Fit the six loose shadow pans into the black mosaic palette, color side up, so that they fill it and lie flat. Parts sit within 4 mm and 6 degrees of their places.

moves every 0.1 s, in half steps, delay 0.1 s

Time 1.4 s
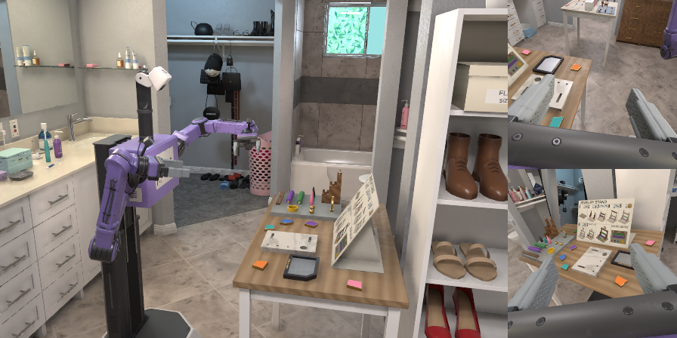C516 R447603609591519536536502407094e374673598 L497618732496531405401510508094e434608835

hold
L500498500
L502490496494498498500
L504478492486496495500
L509460488474494491500
L516440489461488488500
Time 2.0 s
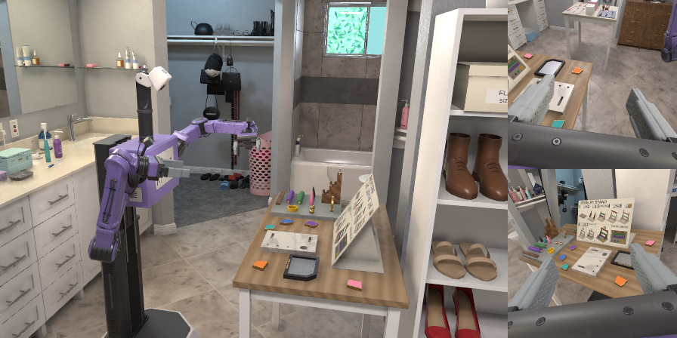C516 R447603609591519536536502407094e374673598 L498615731498526403401513506094e434609836

L526422493451482482500
L536408504445472480500
L549400524441462479500
L562398547441448479500
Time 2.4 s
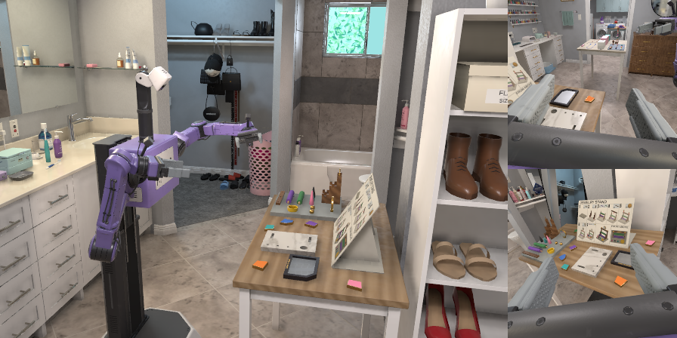C516 R447603609591519536536502407094e374673598 L503602730511499401403522489094e432615837

Re500500500 L575406577443436482500e461564514
L585424604451424486500e451562516
L592452634464414496500e439556515
L591484656478406503500e429550513
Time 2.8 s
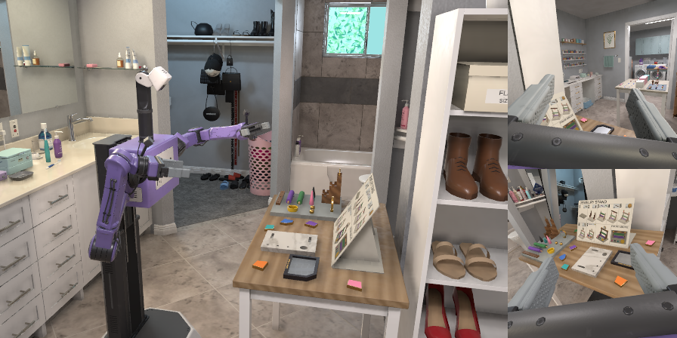C516 R447603609591519536536502407094e374673598 L515589743543470415416521450094e426624839

L579520671495406514500
L564556675509408528500e410536510
L542586678522416541500e402528506
L516612675530426555500e398518502
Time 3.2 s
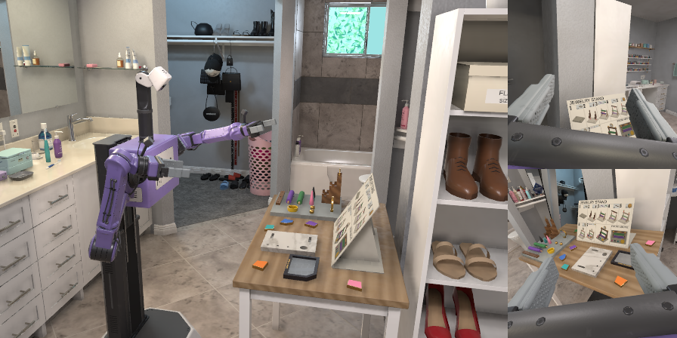C516 R447603609591519536536502407094e374673598 L526594770581476447449514415094e413630841

L487632669535440567500e400510496
L459642656531454575500
L434638637525468579500
L415626614517480579500
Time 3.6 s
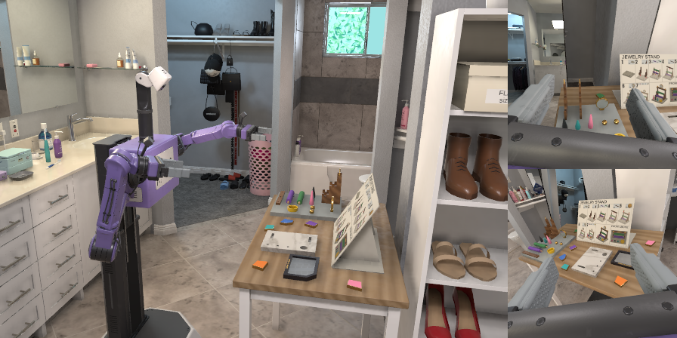C516 R447603609591519536536502407094e374673598 L523614795595516472470515406094e397631840

L402610586511492574500
L395590561505500566500
L398570538500506556500
L405552522498510548500e447484484
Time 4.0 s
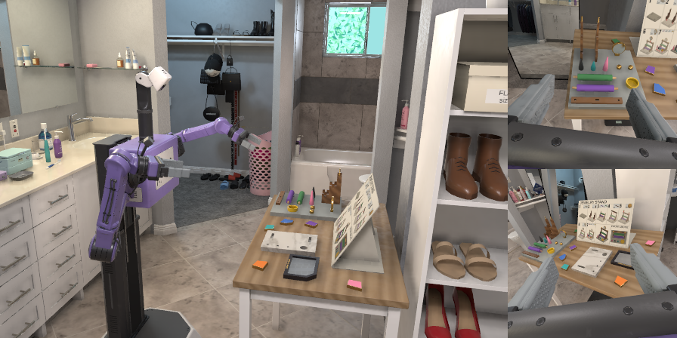C516 R447603609591519536536502407094e374673598 L508630807583550476468508406094e385630837

L420536511498510538500e459482488
L440524507499510528500e470486491
L462514502499506518500e484490495
L480506501e492494496
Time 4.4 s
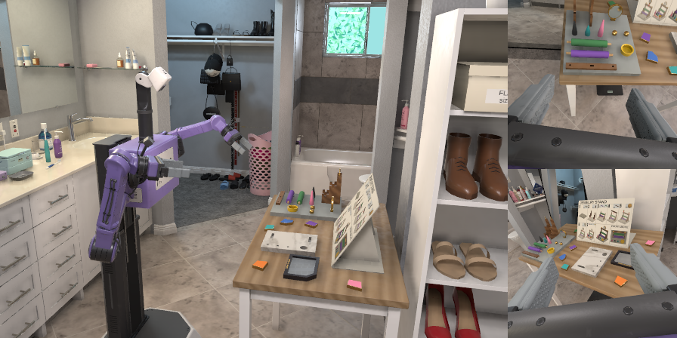C516 R446603609591519536536502407094e374673598 L497635808572563472463501407094e379628836

hold
hold
hold
hold
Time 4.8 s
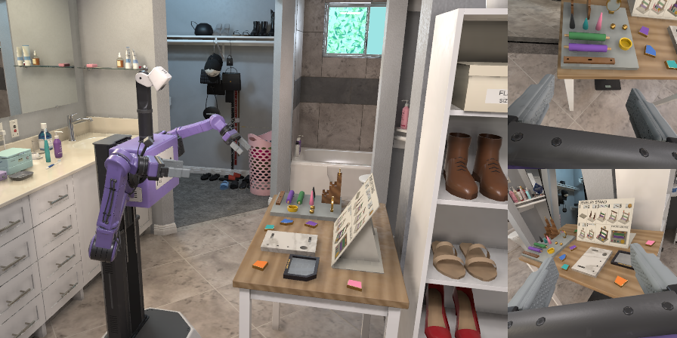C516 R446603609592518536536502407094e374673598 L496635808571564471462500407094e379628835

B501500499
B505500493
B513500481
B523499468
R506502496 L508502495 B532499455
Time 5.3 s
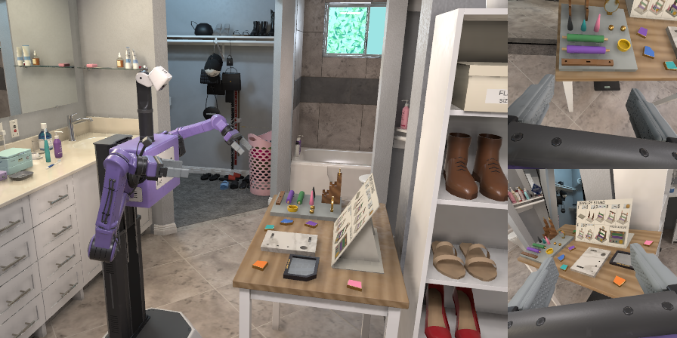C516 R445602606593518533533502406094e373673598 L501635804570564469459500409094e389628834

B539498445
B546497437
L501500496500502500500 B551497429
R499502496 B555496426
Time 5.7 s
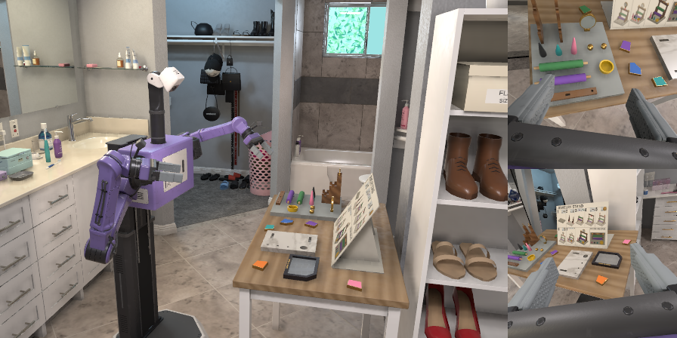C516 R444602591597518517517502401094e370673595 L532635776564564457444500417094e429628825

L503500495 B557496421
B557496420
B556496423
R496500500 L497498499 B554496426
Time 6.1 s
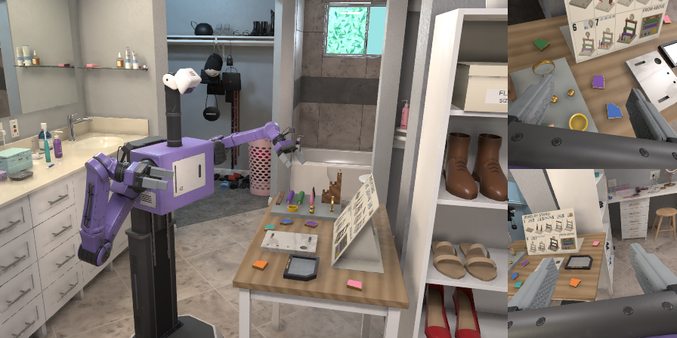C516 R437603571598519494494502400094e366673592 L566635731552564444426500432094e476628802

B550496431
B544497439
B537498450
R498498504 L496498505 B530498461
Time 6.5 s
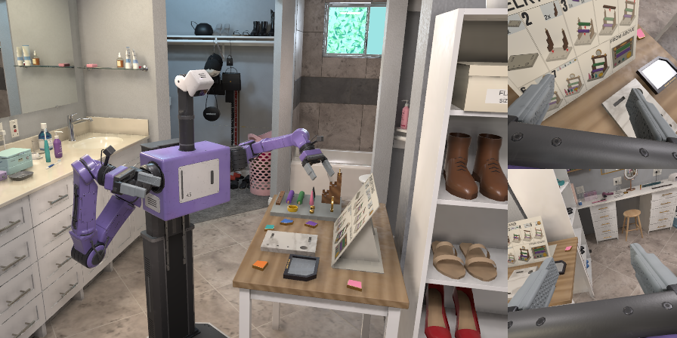C516 R427603556595519475475502403094e362673590 L585635688540565435415500448094e509628777

B521499471
L498498507 B512499484
R500498503 L497498508
hold
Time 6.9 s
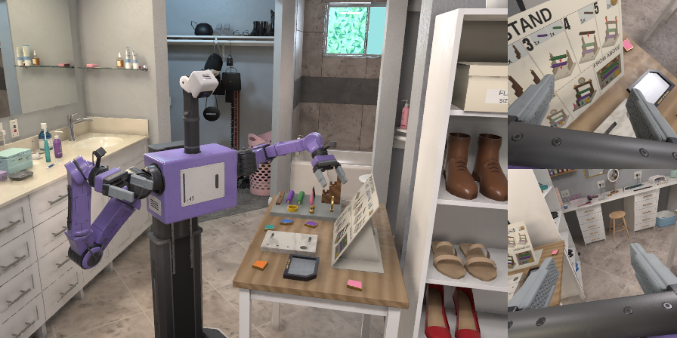C516 R424603550593519469468502405094e361673589 L590635671535565432411500454094e518628768

hold
R500500500 L500500500500498500500
hold
hold
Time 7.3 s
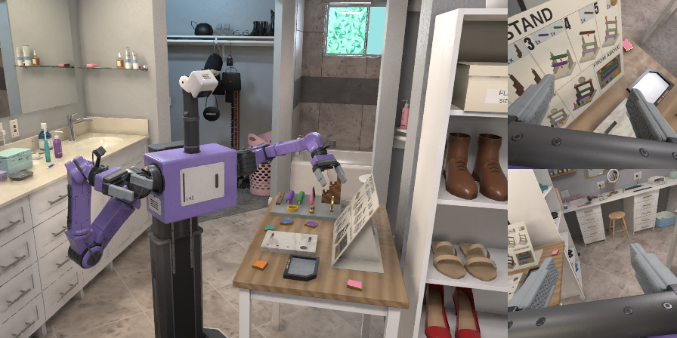C516 R423603551593519469468502405094e361673590 L589635672535564432411500454094e517628768

hold
hold
hold
hold
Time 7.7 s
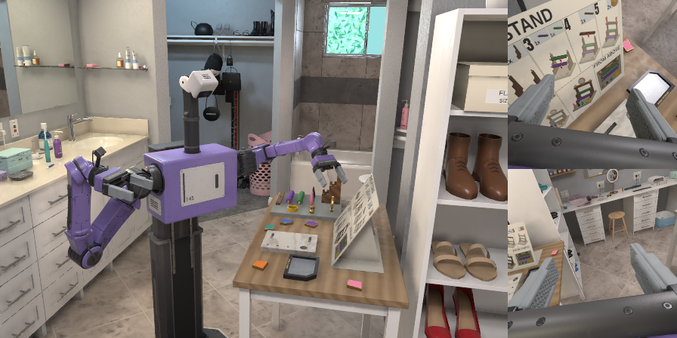C516 R423603551593518469468502405094e361673590 L589635672536564432412500453094e517628768

L513520526513508505471
L527542556525518512500
L534564591536524516500
L535576615540528517500
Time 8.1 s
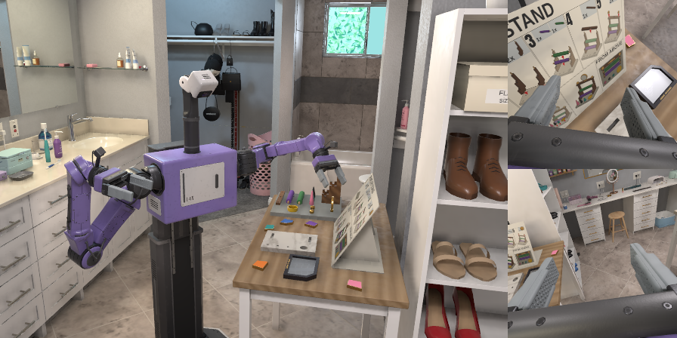C516 R423603551593518469468502405094e361673590 L592638676530570436409500458065e519625768

L523578631543528517500
L507574640543528515500e481450506
L487566645535522511500e458456511
L474562646524514505500e437470514
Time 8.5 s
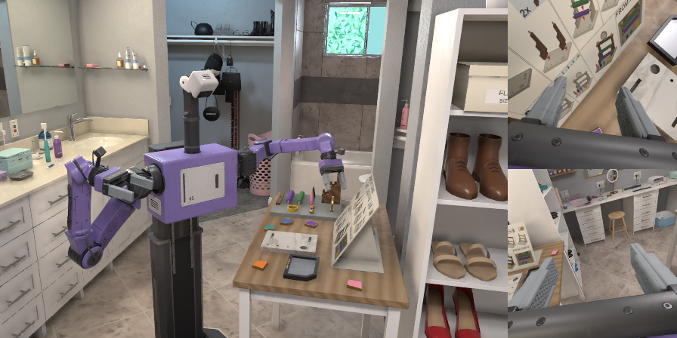C516 R423603551593519469468502405094e361673590 L595651696515585449404500472065e517619768

L475560645e427488515
L488560638e442494510
L523564620e481502503
L562568595501500501500
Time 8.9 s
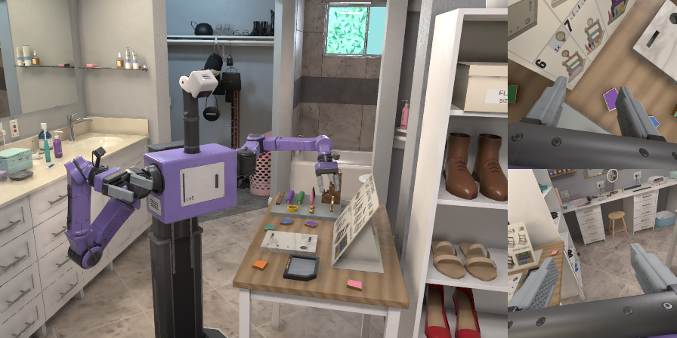C516 R423603551593518469468502405094e361673589 L592660718512589455403501476065e507617770

L601568560
L628564530
L641560512
L644560506
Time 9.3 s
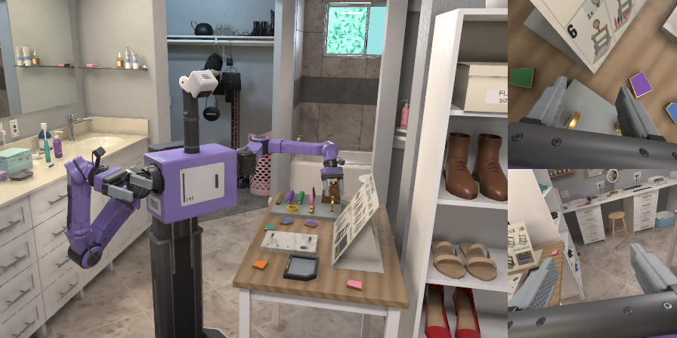C516 R423603551593518469468502405094e361673590 L607670728510589455403499476065e521620767

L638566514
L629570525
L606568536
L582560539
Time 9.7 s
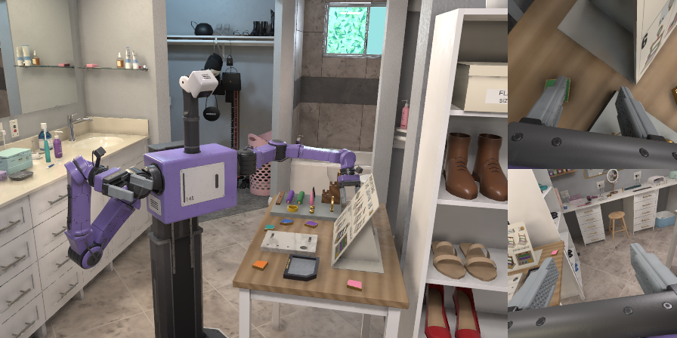C516 R423603551593518469468502405094e361673590 L628681731510589455403499477065e541623756

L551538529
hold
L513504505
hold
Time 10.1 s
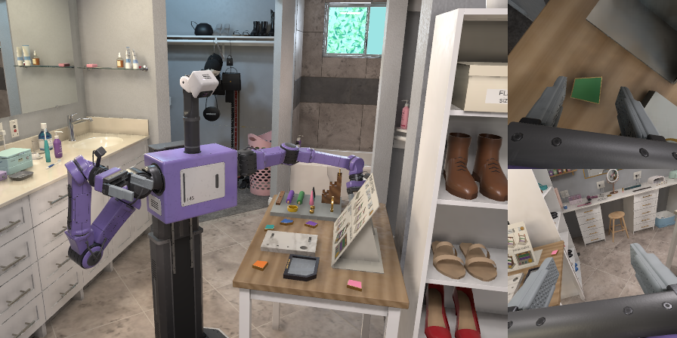C516 R423603551593519469468502405094e361673590 L636687735510589455403499476065e548624750

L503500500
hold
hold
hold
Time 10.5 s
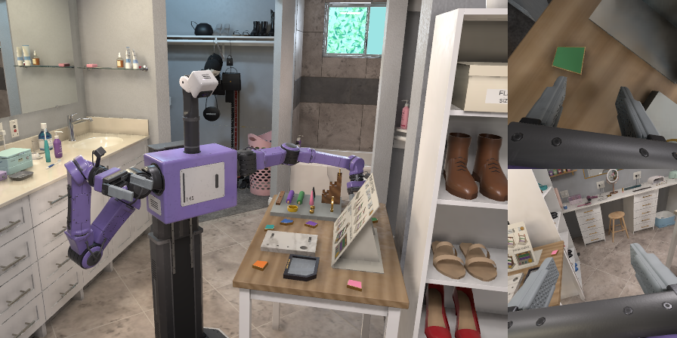C516 R423603551593519469468502405094e361673590 L636687735511589456403500476065e548624750

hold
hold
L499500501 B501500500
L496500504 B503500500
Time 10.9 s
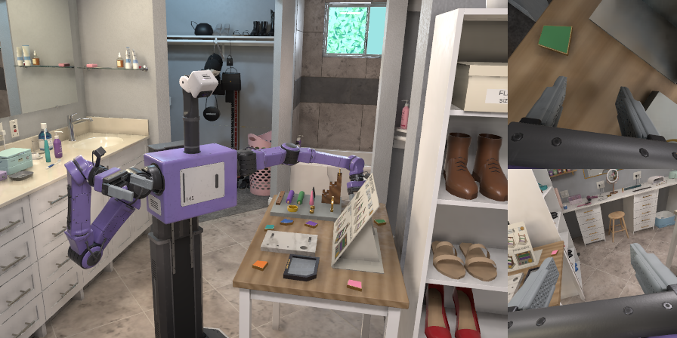C516 R423603551593519469468502405094e361673590 L636687735511589456403500476065e548624750

L493500510 B506500500
L488500517 B509500502
R503500497 L482500525 B511500503
R506500497500498500500 L478500535 B513500505
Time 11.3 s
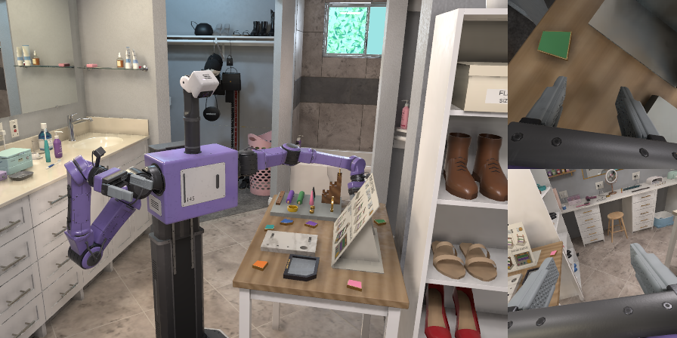C516 R424603549593518468467502406094e362673588 L637687733511589455403500477065e549624748

R507500499 L475500540 B514500505
R506500500 L473500539e478492520 B515500505
L475500534 B515500504
L476500530 B514500504
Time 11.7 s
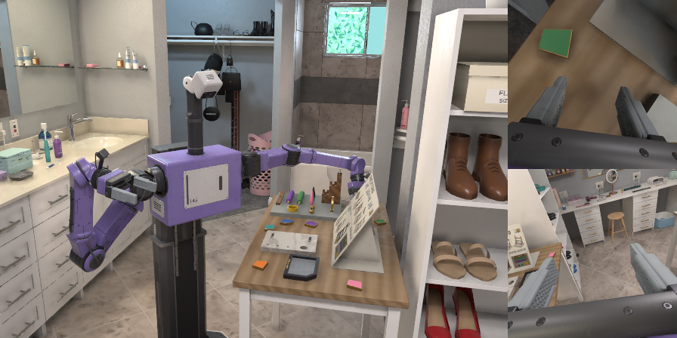C516 R428603544593518469468502405094e366673582 L637687734511589455403500477065e549623746

L481500526 B511500505
L484500523500498500500 B509500504
L487500518 B506500503
R496500501 L494500505500500500500
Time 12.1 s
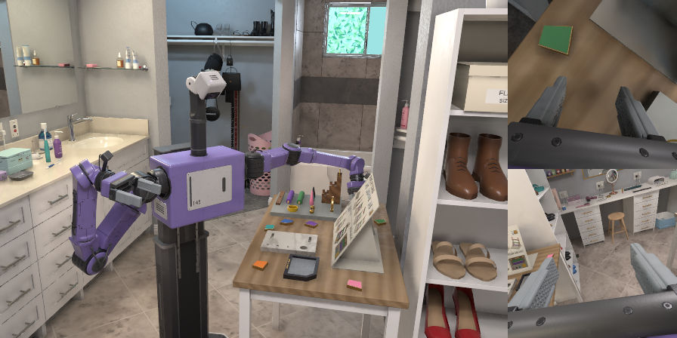C516 R432603540593518469468502405094e369673579 L636687736511589456403500476065e549623746

R494500500500502500500 L499500499
R491500502 L500498492500502500500
R491500502 L503498489500502500500
R493500501 L505500487
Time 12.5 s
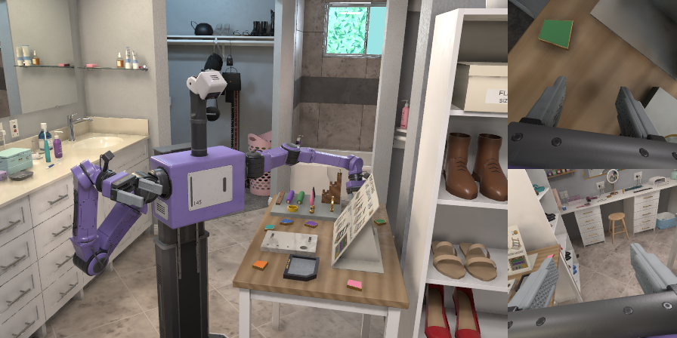C516 R432603540593518469468502405094e369673579 L635687737511589456403500476065e548623746

L503500492
hold
R500500500 L499500501
L498500504
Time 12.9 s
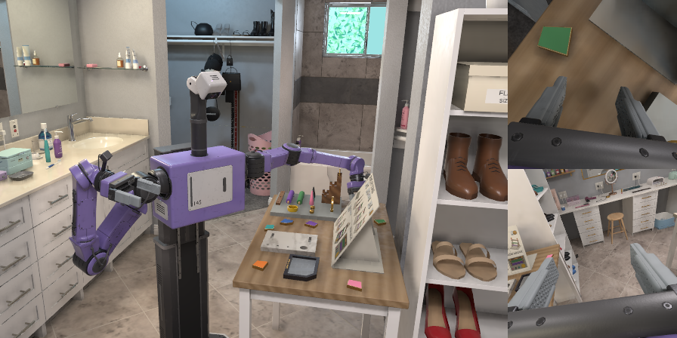C516 R431603540593518469468502405094e369673579 L636687735511589456403500476065e549623745

R503500500 L498500504
R504500499 L498500504
hold
hold
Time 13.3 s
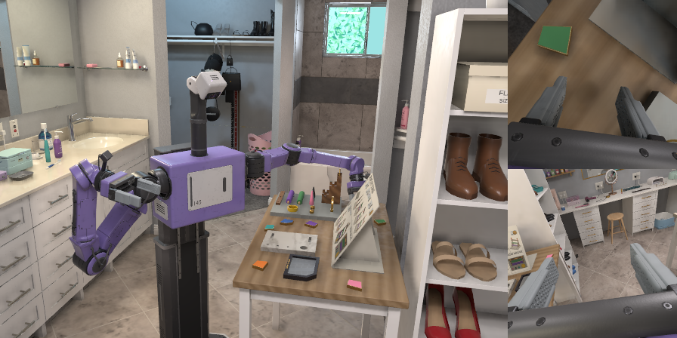C516 R432603540593519469468502405094e369673579 L636687735511589456403500476065e549623746

hold
L493466504496496498500
L483430511493492498500
L465396524490488498500
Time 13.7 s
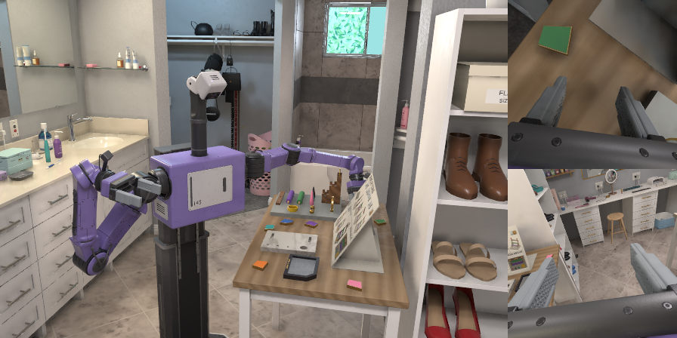C516 R432603540593519469468502405094e369673579 L635684736512588455403500475065e547622747

L448380535489486497500
L434374544489484497500
L427374548489484497500e410462541
L424374550489486497500
